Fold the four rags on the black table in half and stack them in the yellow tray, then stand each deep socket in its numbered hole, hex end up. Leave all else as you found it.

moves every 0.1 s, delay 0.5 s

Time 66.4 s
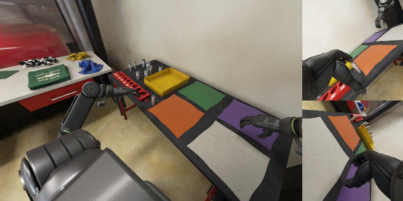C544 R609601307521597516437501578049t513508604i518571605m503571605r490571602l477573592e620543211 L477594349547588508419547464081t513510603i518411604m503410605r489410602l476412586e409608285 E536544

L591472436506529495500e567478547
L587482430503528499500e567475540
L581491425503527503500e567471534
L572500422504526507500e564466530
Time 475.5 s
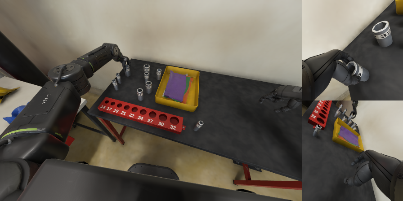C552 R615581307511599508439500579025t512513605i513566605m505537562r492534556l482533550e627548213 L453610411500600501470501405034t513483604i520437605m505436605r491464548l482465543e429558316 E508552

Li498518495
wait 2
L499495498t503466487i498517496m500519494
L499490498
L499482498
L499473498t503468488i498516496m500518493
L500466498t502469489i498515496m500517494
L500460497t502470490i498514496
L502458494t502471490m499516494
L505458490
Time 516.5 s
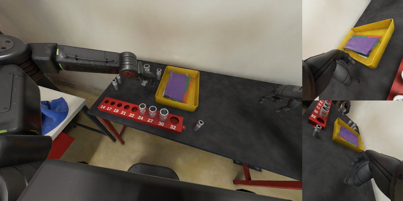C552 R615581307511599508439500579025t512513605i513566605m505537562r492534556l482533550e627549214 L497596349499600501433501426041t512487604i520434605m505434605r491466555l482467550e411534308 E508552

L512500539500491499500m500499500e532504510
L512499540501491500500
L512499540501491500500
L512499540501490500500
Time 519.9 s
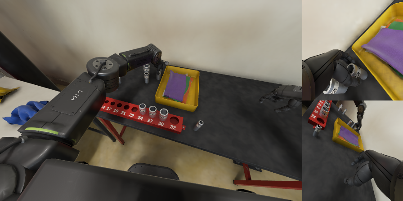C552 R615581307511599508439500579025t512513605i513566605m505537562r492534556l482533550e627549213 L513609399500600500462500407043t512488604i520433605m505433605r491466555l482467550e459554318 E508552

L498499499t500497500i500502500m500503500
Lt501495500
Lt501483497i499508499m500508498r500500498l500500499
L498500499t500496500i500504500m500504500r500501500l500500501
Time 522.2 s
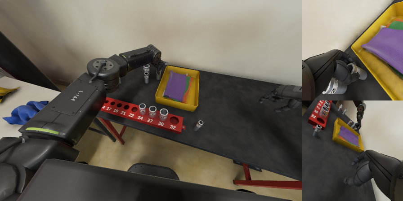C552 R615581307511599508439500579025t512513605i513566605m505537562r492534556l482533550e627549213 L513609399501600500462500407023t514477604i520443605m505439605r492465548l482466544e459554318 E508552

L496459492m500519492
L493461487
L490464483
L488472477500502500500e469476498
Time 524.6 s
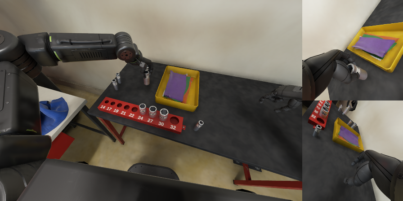C552 R615581307511599508439500579025t512513605i513566605m505537562r492534556l482533550e627549213 L492584357500600501438501421022t514476604i520444605m504439605r492464547l482465543e409532306 E508552

L481499463499509500500e475506478
L481499463499509500500e475508477
L482501464499509500500e477508477
L483507467500508500500e481509479
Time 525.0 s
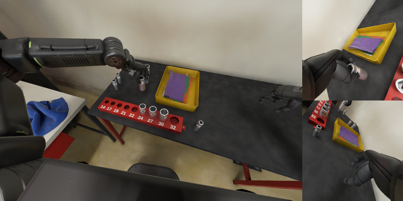C552 R615581307511599508439500579025t512513605i513566605m505537562r492534556l482533550e627549214 L486584346500600501432501427022t513476604i520444605m504439605r492464547l482465543e400532300 E508552

L486515472
L490525481
L494532489499502500500
L497533495
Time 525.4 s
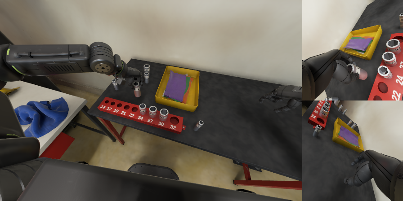C552 R615581307511599508439500579025t512513605i513566605m505537562r492534556l482533550e627549214 L481584335500600501425500433022t512477604i520444605m506439605r492464547l482465543e392534294 E508552

L499530497
L499524498
L499518498
L499511499t505469485i498513496
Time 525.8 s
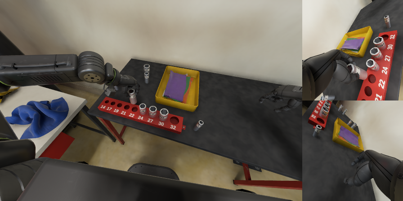C552 R615581307511599508439500579025t512513605i513566605m505537562r492534556l482533550e627549214 L476588326500600501421501438022t512477604i520444605m506439605r492464547l482465543e386537288 E508552

L500505499
hold
hold
hold
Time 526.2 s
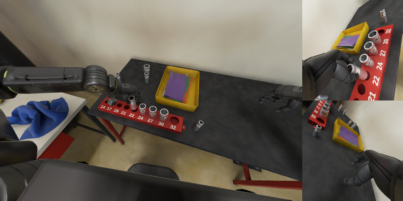C552 R615581307511599508439500579025t512513605i513566605m505537562r492534556l482533550e627549214 L476598325500600500420500439022t512477604i520444605m506439605r492464547l482465543e386542288 E508552

hold
hold
L500499499501500500500
L501499499503500501500
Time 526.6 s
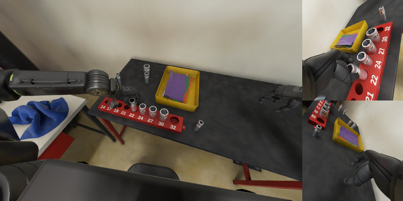C552 R615581307511599508439500579025t512513605i513566605m505537562r492534556l482533550e627549214 L476601325500600500420500439022t513477604i520444605m506439605r492464547l482465543e386543289 E508552

hold
L501500499503500501500
L500501499
L500503499
L499504499
L499505499
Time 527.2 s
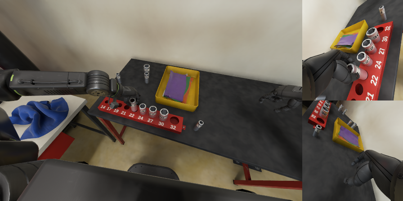C552 R615581307511599508439500579025t512513605i513566605m505537562r492534556l482533550e627549214 L476601325500600501420500439022t513476604i520444605m506439605r492464547l482465543e387543289 E508552

L499505499
L499505499
L500505499
L500505499
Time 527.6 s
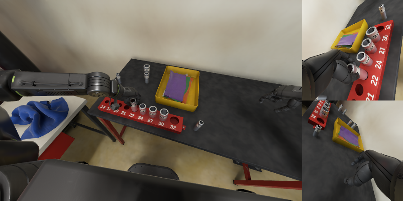C552 R615581307511599508439500579025t512513605i513566605m505537562r492534556l482533550e627549214 L476602325499600503420501439022t513476604i520444605m506439605r492464547l482465543e387543289 E508552

L500506499
L499506499
L499506499
L499505499
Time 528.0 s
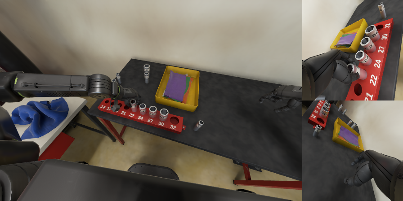C552 R615581307511599508439500579025t512513605i513566605m505537562r492534556l482533550e627549214 L476604325499600503420501439022t513476604i520444605m506439605r492464547l482465543e387544290 E508552

L500505499
L500505499
L500505499t505469486e501499502
L499505499
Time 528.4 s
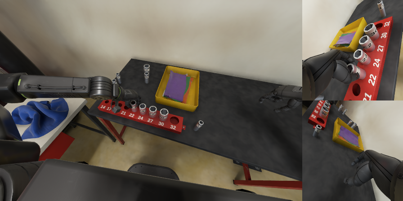C552 R615581307511599508439500579025t512513605i513566605m505537562r492534556l482533550e627549214 L476606325499600503420501439022t513476604i520444605m506439605r492464547l482465543e387545290 E508552

L499499499
hold
hold
hold
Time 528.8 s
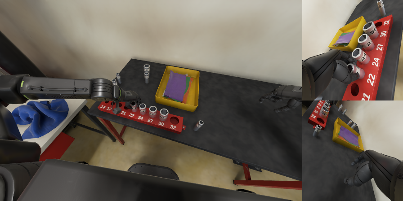C552 R615581307511599508439500579025t512513605i513566605m505537562r492534556l482533550e627549214 L476608325499600503420501439022t513477604i520444605m506440605r492464547l482465543e387546290 E508552

hold
hold
Lt502474490i498510497m499516493
Lt500490497i499504499m500506498
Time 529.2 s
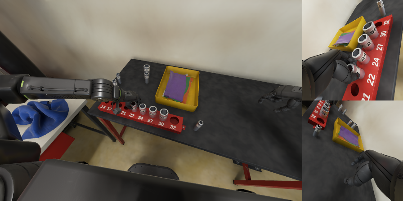C552 R615581307511599508439500579025t512513605i513566605m505537562r492534556l482533550e627549214 L476608325499600503420501439022t515477604i520444605m506440605r492464547l482465543e387546291 E508552

Lt500501500i500499500m500499500
Lt500501500i500499500
Lt500501500i500498500m500498500
Lt500501500
L499500500t500503500i500497500m500498500
Lt499507500i500495500m500495500r500500501l500500502
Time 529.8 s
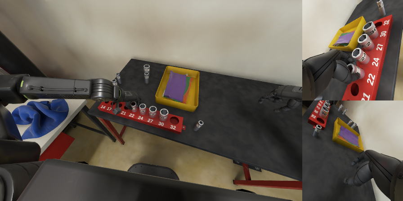C552 R615581307511599508439500579025t512513605i513566605m505537562r492534556l482533550e627549214 L476608325499600503420501439024t515478604i520443605m506439605r492464547l482465543e387546290 E508552

Lt499506500i500495500m500496500r500502505l500502504
Lt499504500i500497500m500499500r500501504l501503504
Lt499501500m500502500r500502506l501502504
Lm499503500l500500502
Lr500501504l500500502
hold
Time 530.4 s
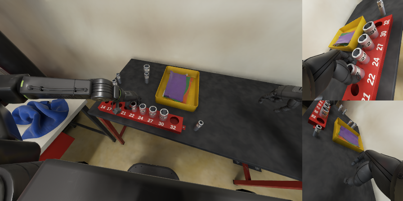C552 R615581307511599508439500579025t512513605i513566605m505537562r492534556l482533550e627549214 L476608325499600503420501439035t514483604i520438605m506434605r492464548l481465544e387546290 E508552

hold
L500495499l500500501
L500490499
L500481499
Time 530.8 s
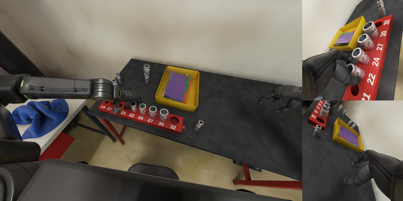C552 R615581307511599508439500579025t512513605i513566605m505537562r492534556l482533550e627549214 L476608325499600503420501439037t513486604i520436605m505435605r492466554l482467548e387546290 E508552

L500475501
L502472509
L504472518
L506479528500498500500
L507485534500496500500
